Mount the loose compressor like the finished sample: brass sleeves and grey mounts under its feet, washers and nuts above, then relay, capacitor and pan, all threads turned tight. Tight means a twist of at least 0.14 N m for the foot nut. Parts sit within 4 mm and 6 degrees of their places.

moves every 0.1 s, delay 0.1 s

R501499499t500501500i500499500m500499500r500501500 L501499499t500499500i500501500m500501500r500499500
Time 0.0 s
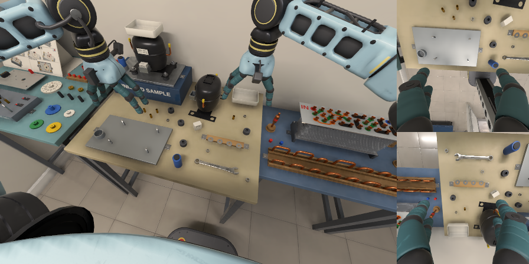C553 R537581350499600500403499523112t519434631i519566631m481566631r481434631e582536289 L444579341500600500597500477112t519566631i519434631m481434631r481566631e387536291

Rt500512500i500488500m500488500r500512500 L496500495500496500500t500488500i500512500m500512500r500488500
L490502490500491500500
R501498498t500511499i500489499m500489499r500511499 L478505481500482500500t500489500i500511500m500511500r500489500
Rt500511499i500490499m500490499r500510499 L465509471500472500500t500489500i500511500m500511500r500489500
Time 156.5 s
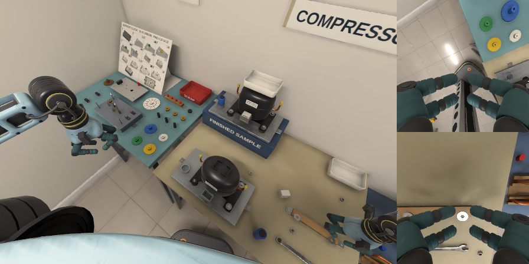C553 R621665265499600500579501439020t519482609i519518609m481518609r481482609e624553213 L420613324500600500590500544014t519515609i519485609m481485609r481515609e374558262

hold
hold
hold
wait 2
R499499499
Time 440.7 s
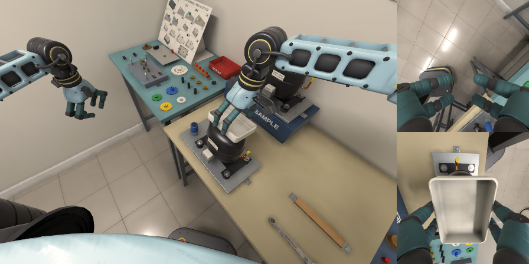C553 R525594335485599496421485441085t519450632i519552632m481551632r481450631e589532285 L405608357500600500533500594028t519522609i519478609m481478609r481522608e381551284

hold
hold
hold
hold
hold
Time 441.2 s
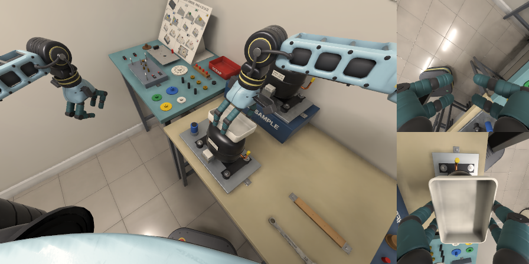C553 R525594335485599495421485441085t519450632i519552632m481551632r481450631e589532285 L405608357500600500533500594028t519522609i519478609m481478609r481522608e381551284

R501499498501500497500
R502499497502501493500
R502500497502501491500
R501500498502500491500
R501500498501500493500
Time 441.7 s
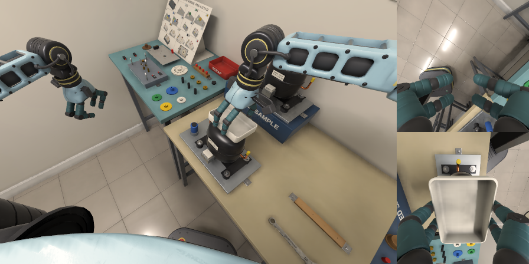C553 R525594335490599497420490441085t519450632i519552632m481551632r481450631e588531285 L405608357500600500533500594028t519522609i519478609m481478609r481522608e381551284

R501500499
hold
hold
hold
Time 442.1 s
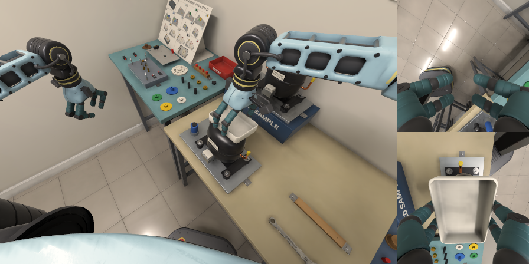C553 R526594335496600498419495441085t519450632i519552632m481551632r481450631e586530286 L405608357500600500533500594028t519522609i519478609m481478609r481522608e381551284

R501501498i501484501m501483501r501515501
R500502498
R500503498
R499502499
R498502499
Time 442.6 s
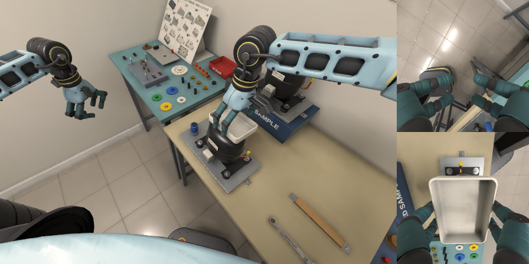C553 R526594335496600498419495441085t519450632i519552632m481551632r481450631e586530286 L405608357500600500533500594028t519522609i519478609m481478609r481522608e381551284

R496502500
R495502500
R495503499
R498503499499500503500
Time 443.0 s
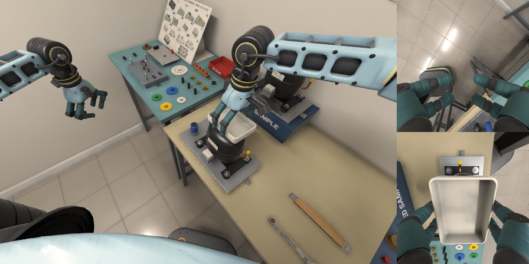C553 R525595335496600498419496441085t519450632i519551632m481551632r481450631e585530287 L405608357500600500533500594028t519522609i519478609m481478609r481522608e381551284

R501504499499500505500
R503505498499500507500e510505497
R505506498499499508500e513505495
R504506498
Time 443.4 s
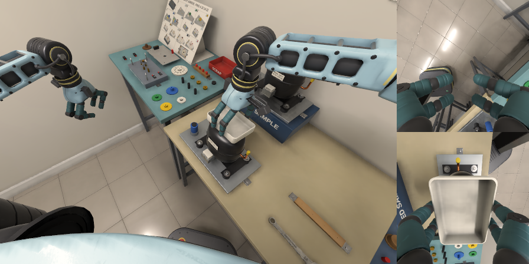C553 R524595335492600498419493442085t519450632i519551632m481551632r481450631e586531287 L405608357500600500533500594028t519522609i519478609m481478609r481522608e381551285

R503506499499500504500
hold
hold
hold
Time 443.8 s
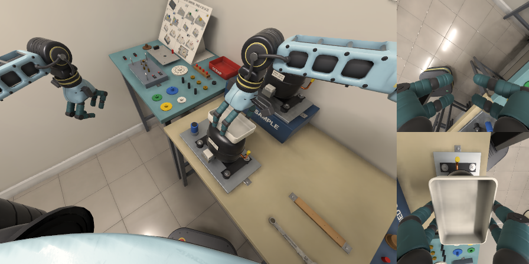C553 R525595336487599498420488441085t519450632i519551632m481551632r481450631e589531286 L405608357500600500533500594028t519522609i519478609m481478609r481522608e381551285

R502503498499500501500
R503500498
R503498498
R502496498
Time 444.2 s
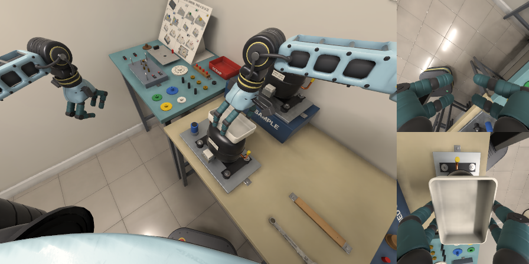C553 R525595335486599498420488441085t519450632i519551632m481551632r481450631e589531285 L405608357500600500533500594028t519522609i519478609m481478609r481522608e381551285

hold
R501497498500500501500
R500498498
hold
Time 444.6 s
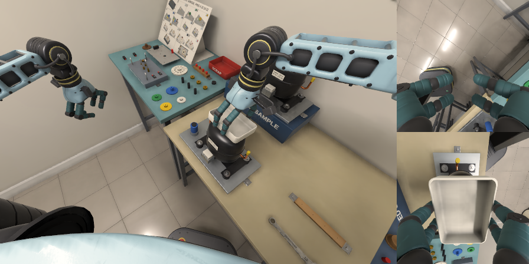C553 R525594335486599497420487441085t519450632i519551632m481551632r481450632e589531285 L405608357500600500533500594028t519522609i519478609m481478609r481522608e381551284

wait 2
R500499499501500498500
R499498499503500496500
R497498499504500495500
R496498499505500494500
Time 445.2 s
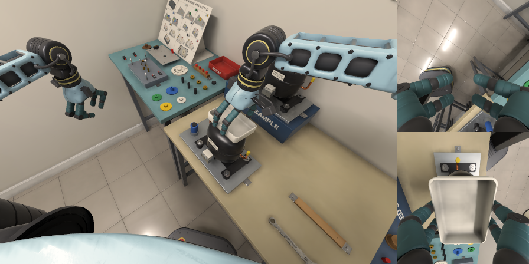C553 R525594335488599499420489441085t519450632i519551632m481551632r481450632e589530285 L405608357500600500533500594028t519522609i519478609m481478609r481522608e381551284

R496498499504500495500
R497498498504500495500
hold
hold
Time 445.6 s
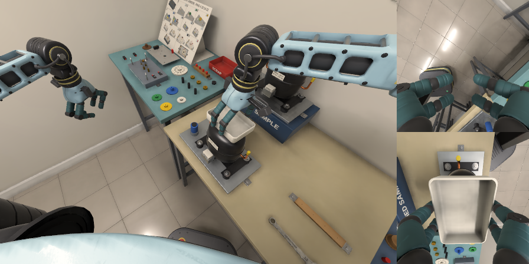C553 R524593335493600503419497441085t519450632i519551632m481551632r481450632e587528285 L405608357500600500533500594028t519522609i519478609m481478609r481522608e381551284

hold
hold
R500500499502500499500
R500500498505500499500
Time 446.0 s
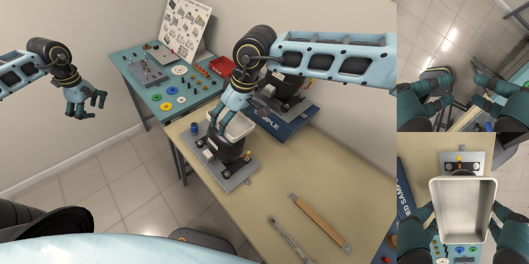C553 R524593335495600504419498441085t519450632i519551632m481551632r481450632e586527285 L405608357500600500533500594028t519522609i519478609m481478609r481522608e381551284

R499501498507501498500
R500501497508501498500
R500500498506500498500
R501499498504500499500
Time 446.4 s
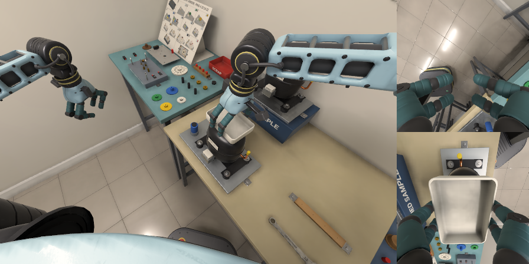C553 R523594335497599511419504442085t519450632i519551632m481551632r481450632e586526285 L405608357500600500533500594028t519522609i519478609m481478609r481522608e381551284

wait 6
R501499499i501484501m501484501r501515501
Ri501484501m501484501r501515501
Ri501484501m501483501r501515501
Ri501484501m501483501r501515501
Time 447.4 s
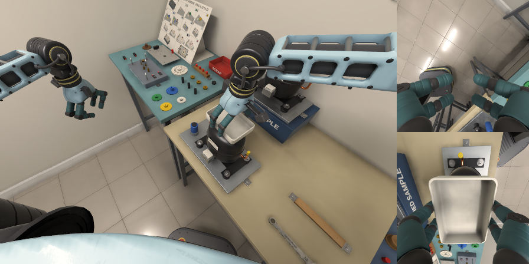C553 R523593335497599514419506442085t519450632i519551632m481551632r481450632e587525284 L405608357500600500533500594028t519522609i519478609m481478609r481522608e381551284

Ri501484501m501484501r501515501
Ri501484501m501484501r501515501
Ri501484501m501484501r501515501
R501500499i501484501m501483501r501515501
R501501499i501484501m501483501r501515501
R500502498i501484501m501484501r501515501
R500503498i501484501m501484501r501515501
R500502497i501484501m501484501r501515501
R500501496i501484501m501484501r501515501
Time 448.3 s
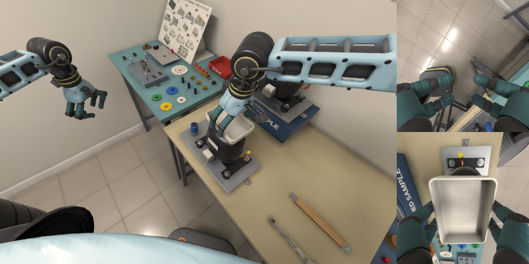C553 R523594335497599514419506442085t519450632i519551632m481551632r481450632e587526284 L405608357500600500533500594028t519522609i519478609m481478609r481522608e381551284

R501500495i501484501m501484501r501515501
R501500496i501484501m501484501r501515501
R501501497499500500500i501484501m501484501r501515501
R501501498497500501500i501484501m501484501r501515501
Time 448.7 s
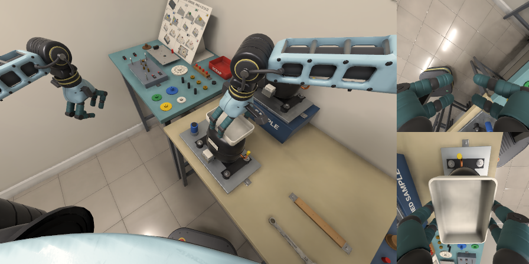C553 R523595334497599514419506442085t519450632i519551632m481551632r481450632e587526284 L405608357500600500533500594028t519522609i519478609m481478609r481522608e381551284

R501502500494500502500i501484501m501484501r501515501
R501503501493500503500i501484501m501484501r501515501
R501503501493500502500i501485501m501484501r501515501
Ri501485501m501484501r501515501
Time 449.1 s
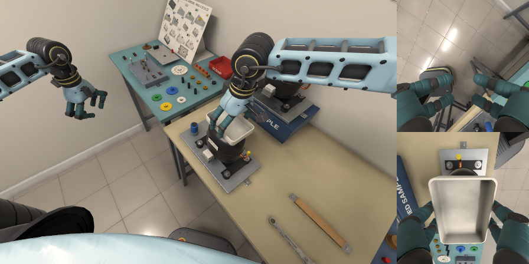C553 R523595335495600508419501441085t519450632i519551632m481551632r481450632e587527285 L405608357500600500533500594028t519522609i519478609m481478609r481522608e381551284

R501500499498500501500i501485501m501484501r501515501
Ri501485501m501484501r501515501
Ri501485501m501484501r501515501
Ri501485501m501484501r501515501
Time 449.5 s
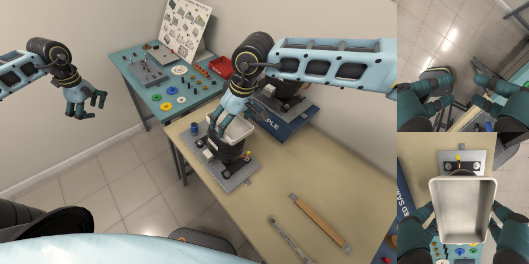C553 R523596335495600505419498441085t519450632i519551632m481551632r481450632e586528285 L405608357500600500533500594028t519522609i519478609m481478609r481522608e381551284

Ri501485501m501484501r501515501
R500500499i501485501m501484501r501515501
R500501499i501485501m501484501r501515501
R501502499i501485501m501484501r501515501
Ri501485501m501484501r501515501
Ri501485501m501484501r501515501
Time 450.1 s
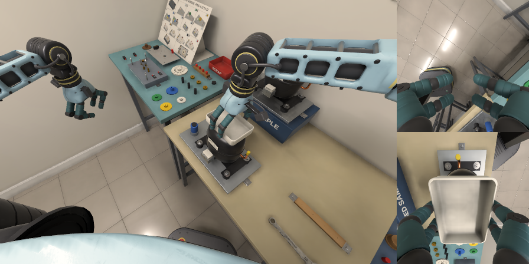C553 R523596335495600505419498441085t519450632i519551632m481551632r481450632e586528286 L405608357500600500533500594028t519522609i519478609m481478609r481522608e381551284

Ri501484501m501484501r501515501
Ri501484501m501484501r501515501
Ri501485501m501484501r501515501
Ri501485501m501484501r501515501
Rt500505501i501492501m501492501r501508501
Rt500499500i500499500m500499500r500499500
Rt500498500i500502500m500502500r500498500
Rt500496500i500504500m500504500r500496500
Rt500492500i500509500m500509500r500492500
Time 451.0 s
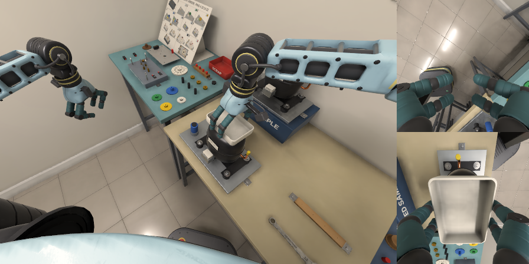C553 R524597335494600505419498441088t519448632i519552631m481552632r481448632e586529286 L405608357500600500533500594028t519522609i519478609m481478609r481522608e381551284

Rt500492500
hold
hold
Rr500499500
hold
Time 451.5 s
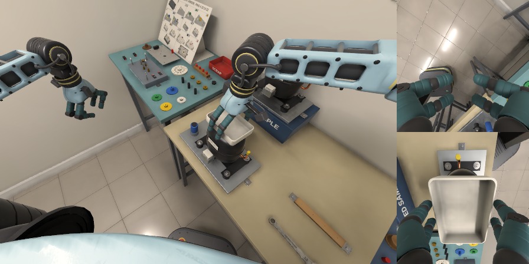C553 R524597335494600505419498441106t519439632i519561631m481561632r481439631e586529286 L405608357500600500533500594028t519522609i519478609m481478609r481522608e381551284

hold
R501491498
R503482495
R513475484
R525473471
R535477459
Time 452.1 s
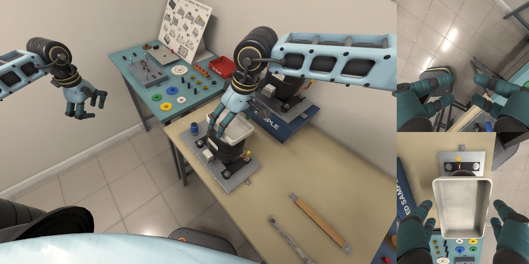C553 R524593334494600505419498441106t519439632i519561631m481561632r481439631e588527284 L405608357500600500533500594028t519522609i519478609m481478609r481522608e381551284

R541482451
R544486447
R545488446
R544489447
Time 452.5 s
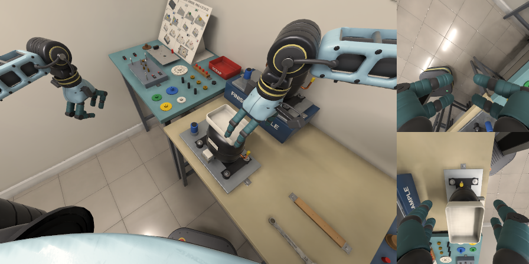C553 R534586322494600506419499441106t519439632i519561631m481561632r481439631e601524273 L405608357500600500533500594028t519522609i519478609m481478609r481522608e381551284

R543489449
R536491456
R529494465e521507464
R518496478
